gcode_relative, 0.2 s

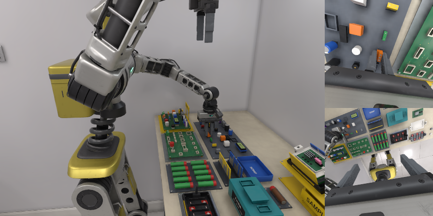R 339 -37 497, 0 0 -100, 0 -100 0, 110. L 444 249 22, 0 0 -100, -100 -5 0, 13. Base. Camera 197 -693 523, 2 94 -35, 100 -3 -3

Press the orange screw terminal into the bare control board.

T2 G91 G1 X-0.6 Y-0.3 Z17.1 A0.0 B0.0 C-0.5 S0.3
